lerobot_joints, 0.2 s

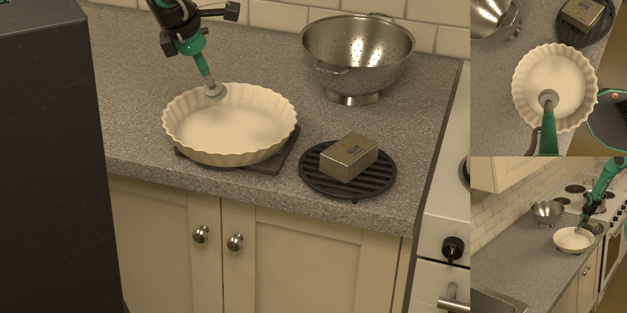R joints 69 6 62 86 19 2 -154, 229 -424 130, 16 -38 -91, -89 34 -29, 40. Torso joints 937. Camera -917 58 857, 75 -34 -57, -42 -91 -1
{"j1.pos": 68.5, "j2.pos": 6.5, "j3.pos": 62.2, "j4.pos": 85.7, "j5.pos": 18.5, "j6.pos": 1.5, "j7.pos": -153.7, "grip.pos": 100, "t1.pos": 936.8}

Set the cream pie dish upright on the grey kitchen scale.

{"j1.pos": 68.5, "j2.pos": 2.9, "j3.pos": 61.7, "j4.pos": 89.4, "j5.pos": 18.1, "j6.pos": 1.3, "j7.pos": -153.4, "grip.pos": 100, "t1.pos": 936.8}
